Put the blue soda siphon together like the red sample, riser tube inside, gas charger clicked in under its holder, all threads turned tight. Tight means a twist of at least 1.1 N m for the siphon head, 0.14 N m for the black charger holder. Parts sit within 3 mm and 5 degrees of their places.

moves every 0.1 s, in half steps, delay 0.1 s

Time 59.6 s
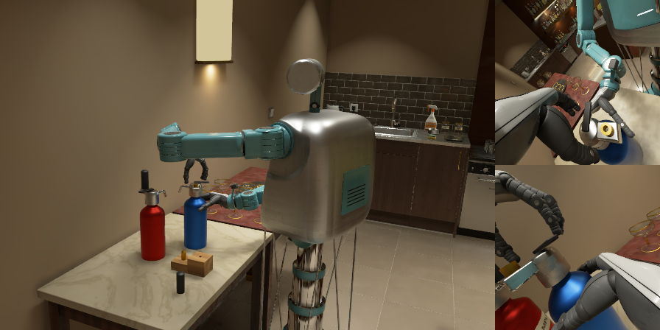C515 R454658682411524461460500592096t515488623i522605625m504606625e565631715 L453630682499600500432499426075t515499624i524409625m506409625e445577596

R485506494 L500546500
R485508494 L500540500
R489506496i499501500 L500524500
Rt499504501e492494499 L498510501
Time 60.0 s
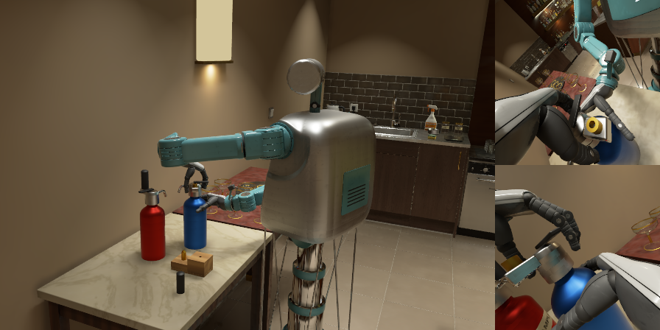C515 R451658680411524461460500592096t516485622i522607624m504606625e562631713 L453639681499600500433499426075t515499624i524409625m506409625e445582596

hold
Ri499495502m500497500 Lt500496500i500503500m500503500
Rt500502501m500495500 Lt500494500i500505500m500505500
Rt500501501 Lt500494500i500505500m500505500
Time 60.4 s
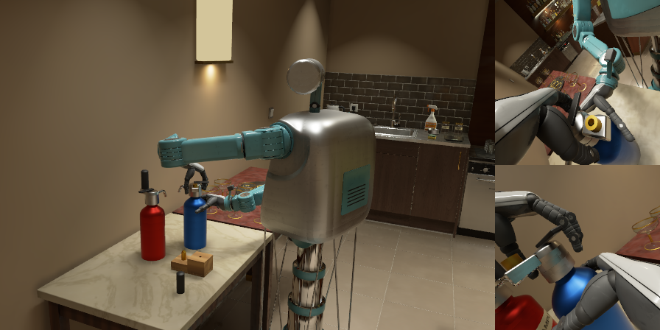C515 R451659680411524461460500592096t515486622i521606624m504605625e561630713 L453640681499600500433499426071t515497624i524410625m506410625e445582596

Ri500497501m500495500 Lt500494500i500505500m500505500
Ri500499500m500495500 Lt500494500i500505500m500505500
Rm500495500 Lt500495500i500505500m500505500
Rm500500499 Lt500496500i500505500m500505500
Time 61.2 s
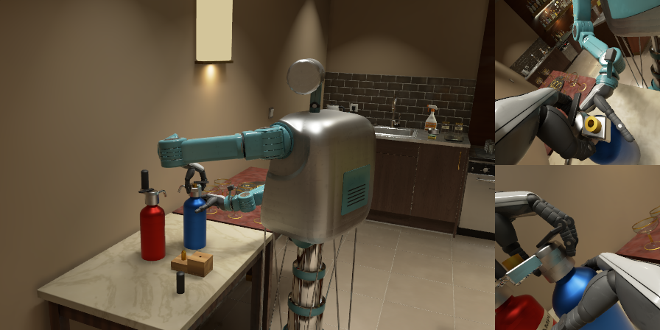C515 R451658680411524461460500591095t515489623i521600625m504599625e561630713 L453639681499600500433500426051t515488624i524423625m506423626e445582596

Rm501482500 Lt500493500i500502500m500503499
Ri498471502 L499500498t502476496i499509498m500509497
Lt503462491i499516497m500515495
L500502500500504500500t504459488i498519495m500518493
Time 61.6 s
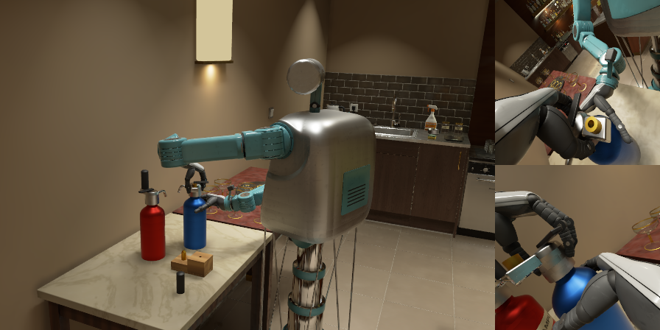C515 R451658680411524461460500592091t515492624i522599626m504598626e561630713 L453639681499600500433499426046t515486624i524424625m506425625e445582596

R498506501 L500506500500516500500t504459488i498522495m499521493
R498510501 L500510500499532498500e501504527
L500512500499548498500e502504544
R497510500 L497512500499558498500t503459487i498522494
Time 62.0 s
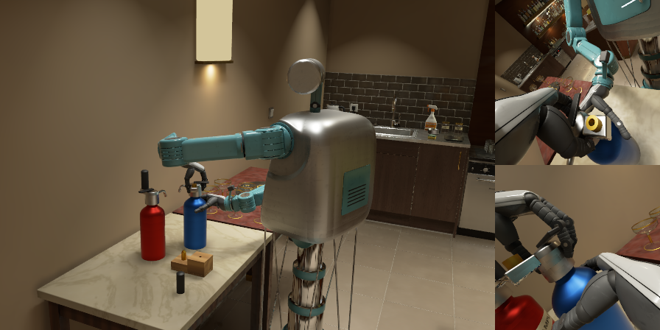C515 R451659680411524461460500592090t516493624i522598626m504598626e561630712 L453639682499600500423499436045t516485624i524425625m505426625e445582599

L496512498499564498500
L497512497499566498500
L497512497499566498500
R496510501 L497512497499566498500t496459487m501518494
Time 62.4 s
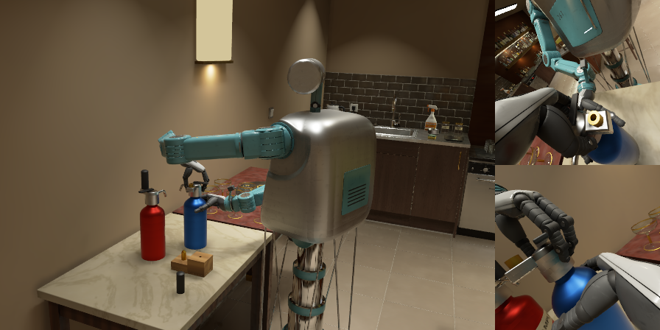C515 R451659680411524462461499592090t516493624i523598626m505598626e561630712 L453639682499600500403499475044t522485624i523424625m504427625e446583611

L497512497499566498500e517498563
L496512495499564498500t490459486m502516494e518494557
Rt499538502m500482499 L496512495499544498500t487459487
L496512495502522499500t483458487m502514495
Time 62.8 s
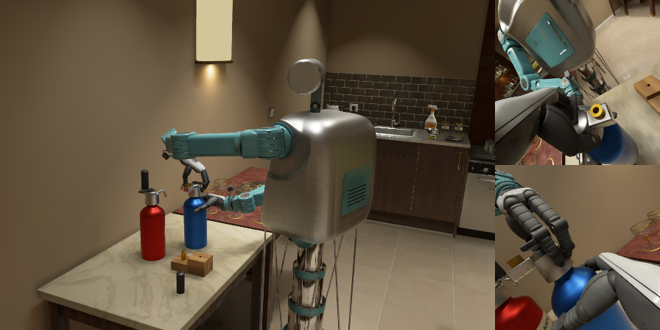C515 R451659680410524463462499592090t517493624i523598626m505598625e561631711 L453639682499600499401499515042t529485624i522425625m504430624e450582623

hold
Lt481458486i500521495
hold
Rt498537502i497474502 L497512497500520500500t480458485
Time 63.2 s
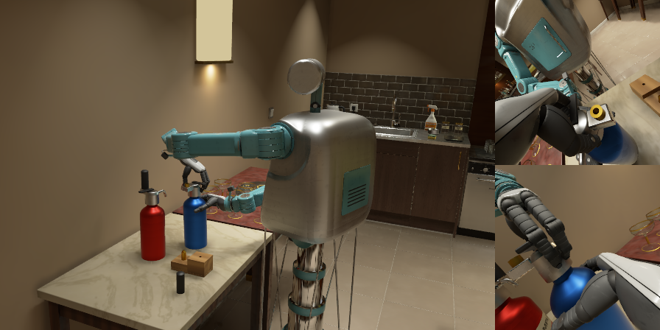C515 R451659680410524464463499593089t517494624i523598626m505597625e561631711 L453639682499600500402499518043t528485624i522425625m505430624e450582625

R494512499 L499512496500542500500
R494514499 L497512497500546497500
L497512497500532497500
Rt496536502m501483500
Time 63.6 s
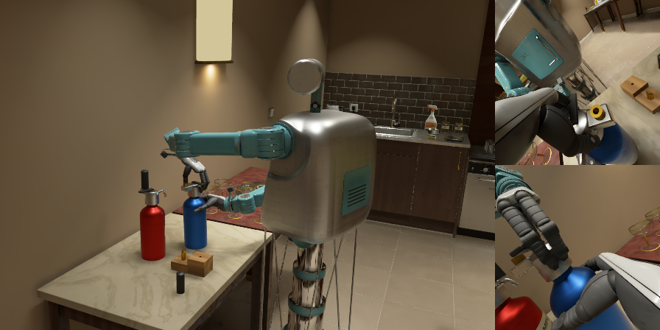C515 R451659680409524465463499593089t517493624i522599626m505597625e561631711 L453639682499600499406500535043t527485624i522425625m505430624e452582629

hold
hold
R495508504 L499510498502496499500
R494502502t496527503i498479503m500487500 L499506498502480499500t486466491i500516497m501511497
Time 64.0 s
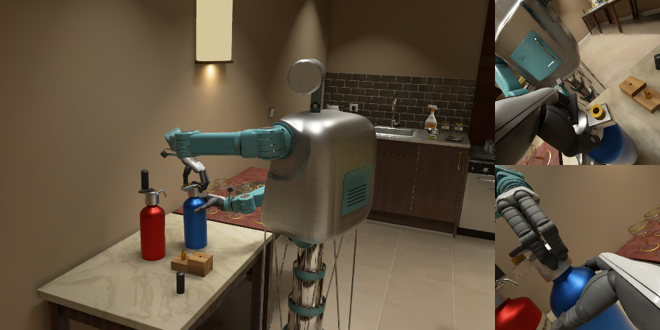C515 R451659680409524465464499593090t517493624i522599626m505597626e561631710 L453639682499600499406499535043t527485624i522425625m505430625e452582629

R494498502t499509502i499493502m500496500 L497504497502472499500t494489499i500505499m501504499
R494496499t501500500i501500500m500501500 L499502498502472499500t503500500i499500500m500501500
Rt502500500i500501500m500502500 L500502500502482499500t504501500i499499500m500500499
Rt502500500i500501500m500502500 Lt504500499i499498500m500499499
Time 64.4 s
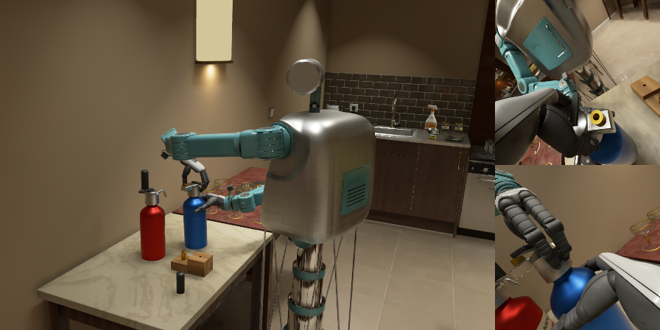C515 R451658680410524463461500592095t515490623i522601625m505598626e561631712 L452639682499600499401499514047t524488624i522424625m505428625e450583624

R498498501t502500500i500501500m500502500 Lt503500500i500497500m500498500
Rt502499500i500501500m500503500 Lt500503499i500494500m500493500
Lt493508500i501489500m500486500
Lt491508500i501489500m501481500
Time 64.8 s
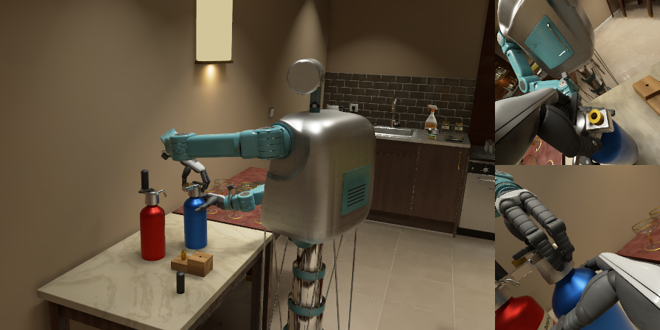C515 R451658680411524461460500592096t517487623i522604625m505601626e561631713 L453639681499600500401500513054t527490624i522419625m505422625e450583623

Rt501503501 Lt492505501i501492500m502487500
Lt495501500i501496500m501496500
Rt501505501 Lt497499500i501499500m501502500
Ri499498500 Lt498499500
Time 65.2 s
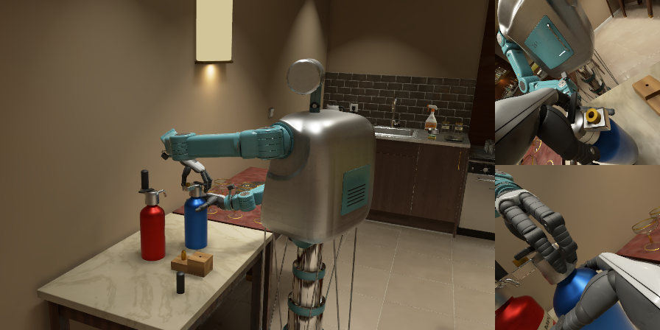C515 R451658680411524461460500592096t517486622i522605625m505602626e561630713 L453639681500600500401500513073t517496624i523409625m506408625e450583623

Ri499498501
Rt501504501 Lt499500500
Rt500503500 Lm500501500
Rt500504501
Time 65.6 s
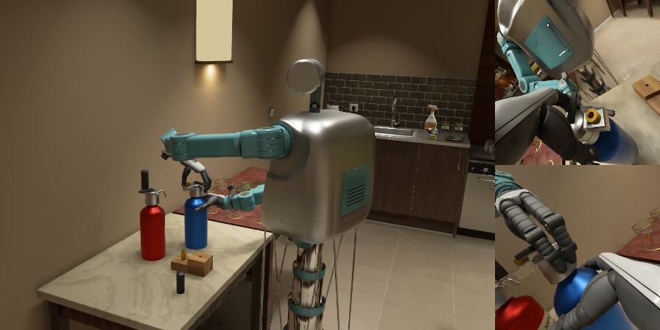C515 R451658680411524461460500592096t518489623i521604625m505602626e561630713 L453639681500600500401500513071t516496624i524409625m507410625e450583623

hold
Rt501503500i500499500
Rt500503500 Li500501500
Ri501499500
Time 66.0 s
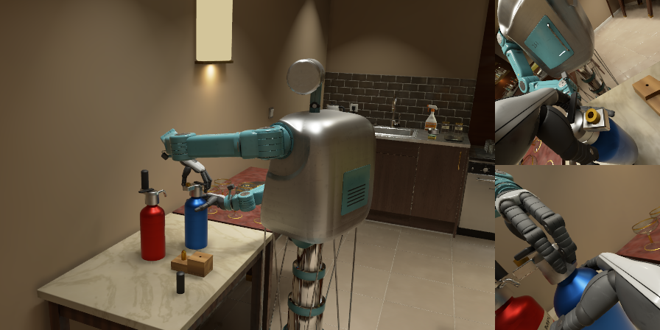C515 R451658680411524461460500592096t519491623i521603625m505602626e561630713 L453639682499600500401500513071t515496624i524409625m507411625e450583623

Rt500503501i501500500
Rt500502501i500501500
hold
hold
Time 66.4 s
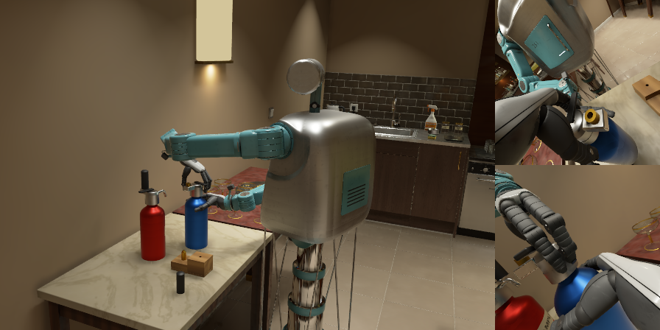C515 R451658680411524461460500592096t518491623i522604625m505602626e561630713 L453639681499600500401499513071t515496624i524410625m507411625e450583623

Rt499503500 Li501501500
Rt499502500
Rt499502500
Rt499502501i500498501
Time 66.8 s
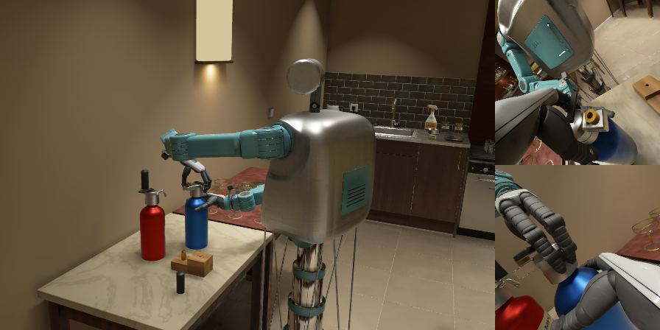C515 R451658680411524461460500592096t518492623i522604625m505602626e561630713 L453639682499600500401499513071t515496624i524410625m507411625e450583623

hold
hold
Ri500497501
Rt499503500 Li500500501
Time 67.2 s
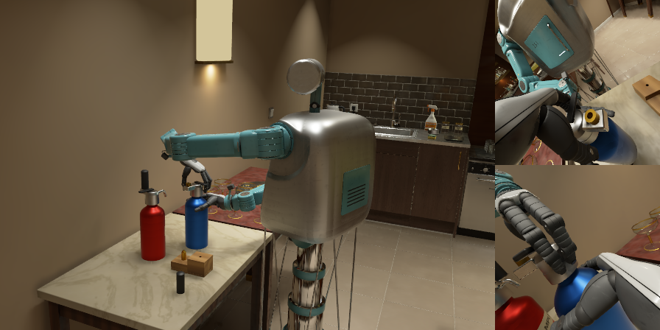C515 R451658680411524461460500592096t518490623i522605625m505602626e561630713 L453639682499600500401499513070t515496624i524410625m507411625e450583623

hold
Ri499497501 Li499500500
Rt499503501i499496501
L499502498
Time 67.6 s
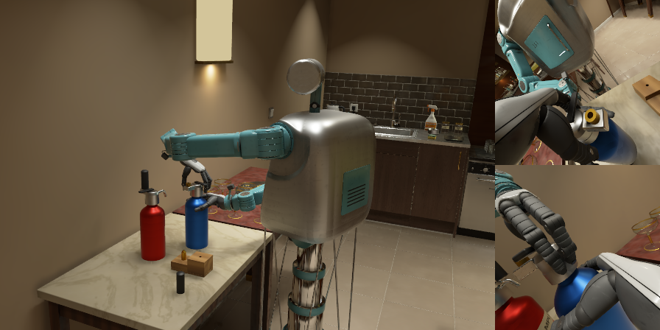C515 R451658680411524461460500592096t518492623i522604625m505602626e561630713 L453639682499600500401500513071t515496624i524409626m507411625e450583623

hold
hold
hold
Rt499502500i500499500 Li501501500
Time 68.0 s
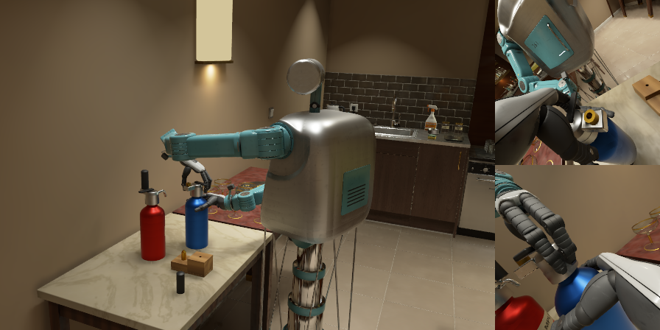C515 R451658680411524461460500592095t518492623i522603625m505602626e561630713 L453639681500600500401500513071t515496624i523409625m507411625e450583623

hold
hold
hold
hold
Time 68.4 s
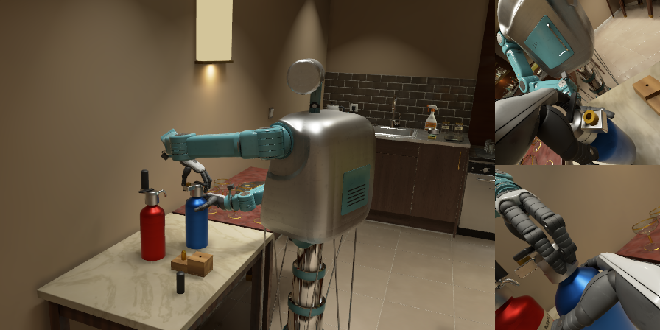C515 R451658680411524461460500592094t518493623i522603625m505602626e561630713 L453639681500600500401500513071t515496624i524410625m507411625e450583623

Ri500497501
Ri500495501 Li501500500
Ri500494502
Rt500500499i499494502
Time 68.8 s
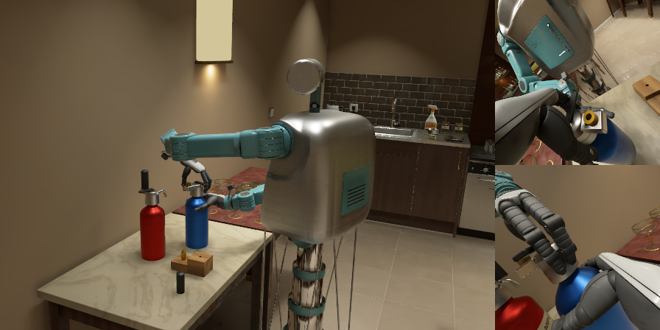C515 R451658680411524461460500592093t517493623i522601625m505602626e561630713 L453639681500600500401500513071t515496624i524410625m507411625e450583623

Rt500501500i499493502
Rt500501500i499492502
Ri499492502
Rt499505502i498490502m500497500 L500500500500498500500t500503500i500497500m500497500
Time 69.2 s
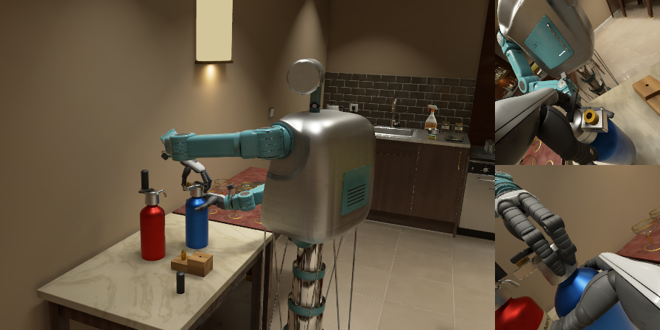C515 R451658681411524461460500592094t518492622i522600626m505602626e561630713 L453639681500600500401500513071t515496624i524410625m507411625e450583623

R507500499t499501501i498494501m500504500 L500500500500480500500t500504500i500494500m500495500
R515498503t498501500 L499496498501462502500t500504500i499494500m500496500e487496462
R526494507t498502500i498496500 L499478498500470500500i499498500
R538490513t497502500m500502499 L500454500502488499500i500501500
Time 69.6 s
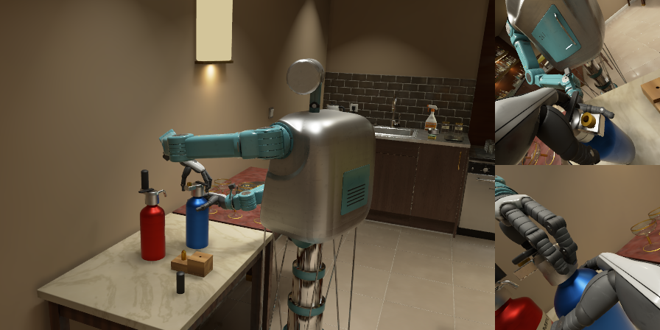C515 R452657682411524461460500592095t517491623i521598626m505605626e563631714 L452639681499600499400499496080t515500624i524403625m507406625e448583619

R551488518 L501438502i500503500
R553486521t499497501i499497501 L501432502e496464495
R536490512t500496501 L502454499
R512496506t501496500i501506499m499500500
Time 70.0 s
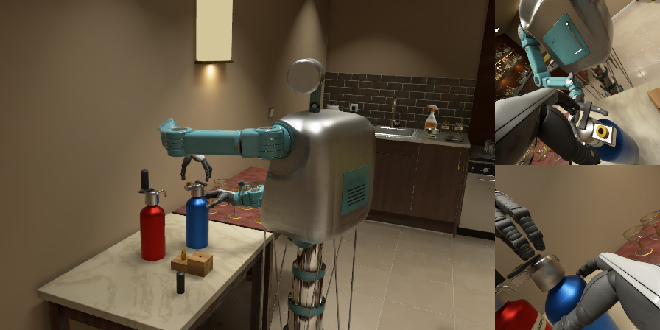C515 R462655685411524461460500592096t515490623i520595626m505606625e570632721 L453626682499600500400499494079t515500624i524406625m507406625e447578617

Ri501509498
R498500501i501509498
hold
L500498484500496497500t500494500i500506500m500506500
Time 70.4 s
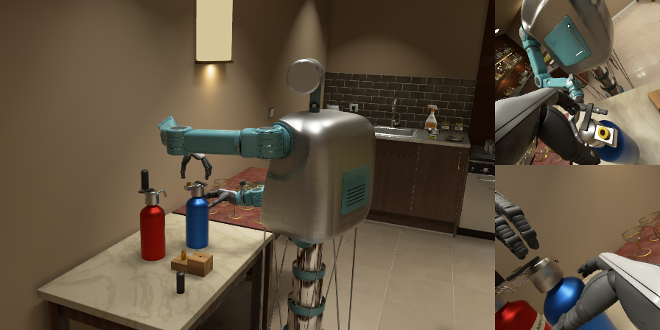C515 R463655685411524461460500592096t515487623i521605624m504606625e572632722 L453626681500600500400500494079t515500624i524406625m507406625e447576617

L496492457501490489500t500488500i500512500m500512500
L492492429501484482500t500488500i500512500m500512500
L490496411499480480500t500488500i500512500m500512500
L486514406497476487500t500489500i500512500m500512500
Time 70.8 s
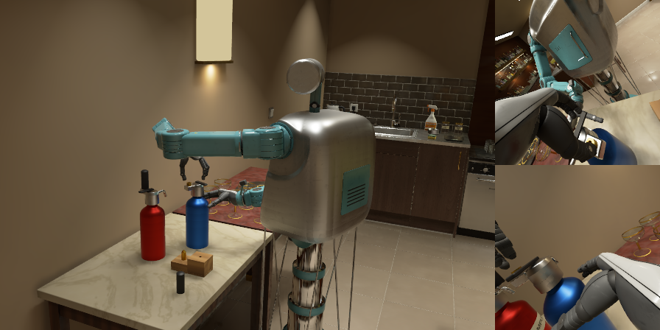C515 R463655686411524461460500592096t515487623i521606624m504606625e572632722 L452625671508600501401508486056t515489624i524418625m507418625e445578608

L481540410496472501500t500490500i500507500m500510500
L479564419492470512500t500497500i500505500m500505500e508506408
L479580429491472518500t500498500i500503500m500502500e513504420
L483588437491474518500i500501500m500501500
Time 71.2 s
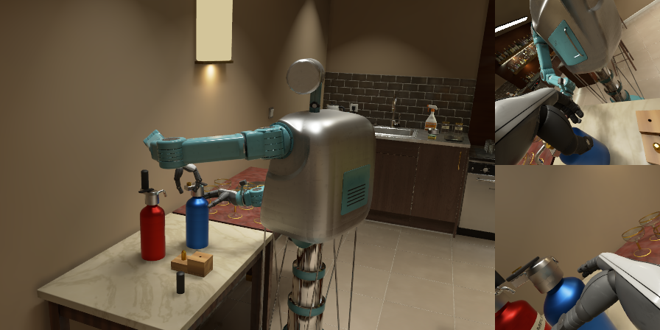C515 R463655686411524461460500592096t515487623i521606624m504606625e572631722 L448634653506600499406505466036t515480624i524428625m507429625e446580586

L488592440494476515500t500488498i499506499m499506499
L494594441499476508500t500499500i500501500m499500500
L499596442503478503500t500492498i500504499m500503499
L503594446506480501500t500503501i501498501m500497501
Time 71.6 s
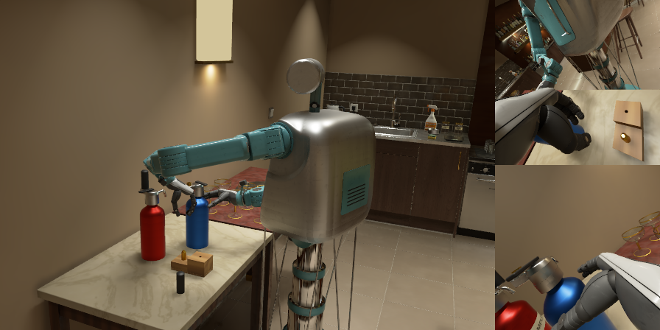C515 R463655686411524461460500592096t515487623i521606624m504606625e572631722 L446653641498600496413496450028t515474624i523432625m506431625e450583573

L505592452506484498500
L504586463506488498500
L502578478504492499500i500499500
L501556492e499516511
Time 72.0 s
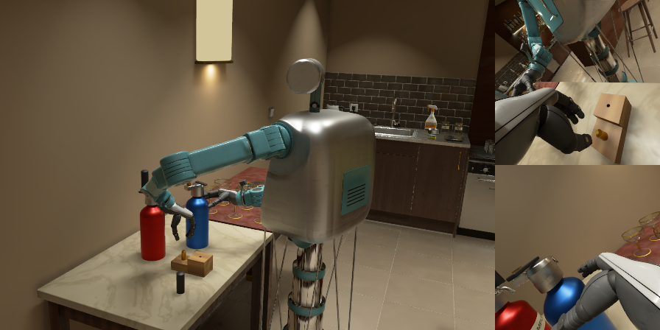C515 R463655686411524461460500592096t515487623i521606624m504606625e572631722 L447672632499600500419499441031t515476625i524430626m506429626e453588567

L500528497
hold
hold
hold
L501520502
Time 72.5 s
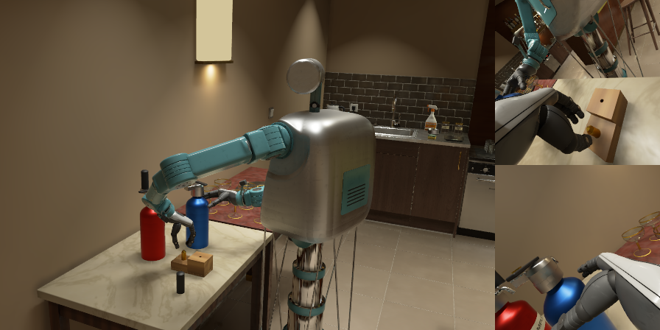C515 R463655686411524461460500592096t515487623i521606624m504606625e572631722 L447677631499600500420499440032t515476625i524430626m506429626e453590568

L503542503499498498500
L503548503
L500538500
L502522499
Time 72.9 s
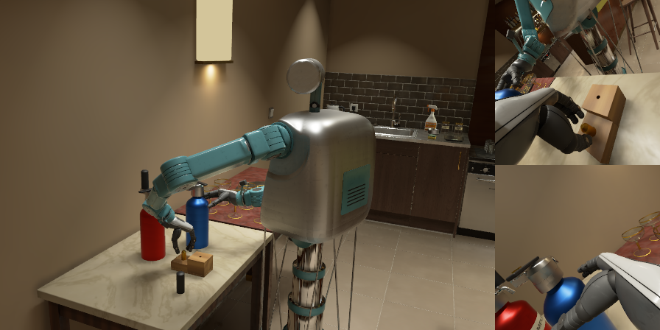C515 R463655686411524461460500592096t515487623i521606624m504606625e572631722 L447684631500600500420500440032t515476625i524430626m506429626e453594571

hold
L500500500
Lt500496500i500504500m500503500
Lt500494500i500506500m500509500
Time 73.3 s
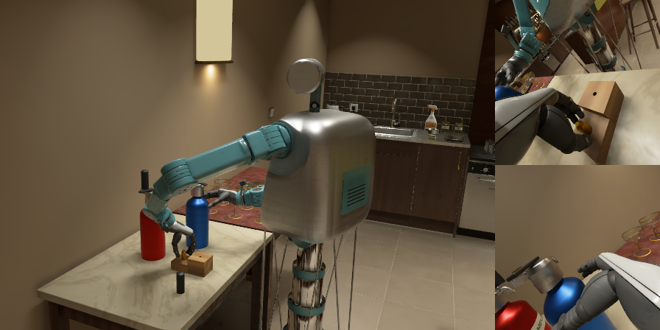C515 R463655686411524461460500592096t515487623i521606624m504606625e572631722 L447687631500600500420500440032t515476625i524430626m506429626e453595572

Lt500494500i500506500
Lt500495500i500507500
Lt500495500i500506500m500504500
Lt500497499i499503499m500502499
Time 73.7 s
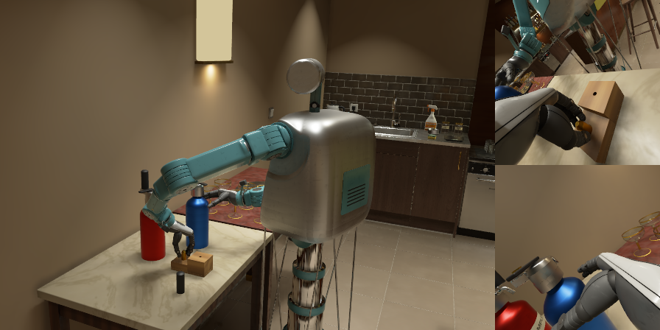C515 R463655686411524461460500592096t515487623i521606624m504606625e572631722 L447687631500600500420500440016t515469625i524438626m506438626e453595572

Lt501488496i499506497m500507497
Lt500492497i499504498m500505498
hold
Lt501489497i499506499m500506498
